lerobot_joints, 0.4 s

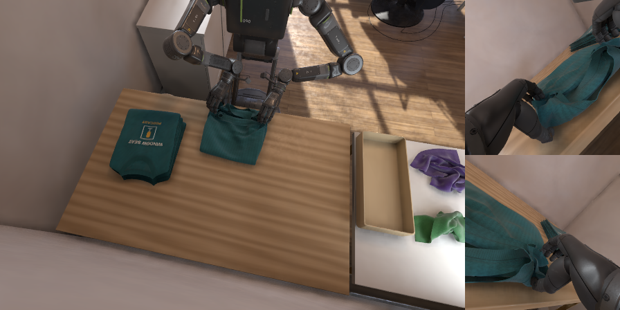R joints 88 13 -137 123 -157 107 -31, 396 -121 38, 40 -15 -91, 85 -31 42, 55, tips 15 10 123, 20 79 125, 4 80 125, -13 76 122, -28 81 110. L joints 34 52 -80 127 -28 -57 85, 404 111 37, 49 -16 -86, -82 26 -51, 64, tips 12 -2 122, 20 -80 125, 4 -82 125, -12 -79 122, -28 -80 109. Torso joints 310. Base. Camera 1080 109 1070, -39 -9 -92, -20 98 -1
{"right_j1.pos": 88.3, "right_j2.pos": 13.1, "right_j3.pos": -136.7, "right_j4.pos": 123.2, "right_j5.pos": -157.5, "right_j6.pos": 107.5, "right_j7.pos": -31.0, "right_grip.pos": 57, "right_thumb_x.pos": 15.1, "right_thumb_y.pos": 9.8, "right_thumb_z.pos": 123.4, "right_index_x.pos": 20.3, "right_index_y.pos": 79.4, "right_index_z.pos": 125.1, "right_middle_x.pos": 4.0, "right_middle_y.pos": 79.9, "right_middle_z.pos": 125.5, "right_ring_x.pos": -12.5, "right_ring_y.pos": 75.6, "right_ring_z.pos": 121.7, "right_little_x.pos": -28.0, "right_little_y.pos": 81.0, "right_little_z.pos": 109.7, "left_j1.pos": 34.1, "left_j2.pos": 51.6, "left_j3.pos": -79.7, "left_j4.pos": 126.6, "left_j5.pos": -27.9, "left_j6.pos": -56.9, "left_j7.pos": 84.5, "left_grip.pos": 66, "left_thumb_x.pos": 11.8, "left_thumb_y.pos": -2.0, "left_thumb_z.pos": 122.2, "left_index_x.pos": 20.4, "left_index_y.pos": -79.9, "left_index_z.pos": 124.8, "left_middle_x.pos": 4.3, "left_middle_y.pos": -81.6, "left_middle_z.pos": 124.6, "left_ring_x.pos": -12.2, "left_ring_y.pos": -79.4, "left_ring_z.pos": 122.0, "left_little_x.pos": -27.6, "left_little_y.pos": -80.0, "left_little_z.pos": 109.4, "t1.pos": 309.8, "forward.pos": 0.0, "left.pos": 0.0, "turn_left.pos": 0.0}

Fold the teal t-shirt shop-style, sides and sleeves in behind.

{"right_j1.pos": 88.6, "right_j2.pos": 14.1, "right_j3.pos": -135.8, "right_j4.pos": 124.1, "right_j5.pos": -156.1, "right_j6.pos": 106.2, "right_j7.pos": -31.4, "right_grip.pos": 33, "right_thumb_x.pos": 16.1, "right_thumb_y.pos": 31.8, "right_thumb_z.pos": 121.8, "right_index_x.pos": 20.8, "right_index_y.pos": 68.6, "right_index_z.pos": 124.5, "right_middle_x.pos": 3.8, "right_middle_y.pos": 73.6, "right_middle_z.pos": 124.2, "right_ring_x.pos": -12.7, "right_ring_y.pos": 74.3, "right_ring_z.pos": 121.8, "right_little_x.pos": -27.8, "right_little_y.pos": 76.3, "right_little_z.pos": 109.5, "left_j1.pos": 35.0, "left_j2.pos": 51.6, "left_j3.pos": -79.9, "left_j4.pos": 127.8, "left_j5.pos": -24.1, "left_j6.pos": -58.3, "left_j7.pos": 82.6, "left_grip.pos": 54, "left_thumb_x.pos": 15.5, "left_thumb_y.pos": -13.8, "left_thumb_z.pos": 123.9, "left_index_x.pos": 21.4, "left_index_y.pos": -79.1, "left_index_z.pos": 125.1, "left_middle_x.pos": 4.3, "left_middle_y.pos": -79.2, "left_middle_z.pos": 124.9, "left_ring_x.pos": -12.2, "left_ring_y.pos": -80.0, "left_ring_z.pos": 122.0, "left_little_x.pos": -27.6, "left_little_y.pos": -82.1, "left_little_z.pos": 109.3, "t1.pos": 309.8, "forward.pos": -0.3, "left.pos": 0.0, "turn_left.pos": 0.0}
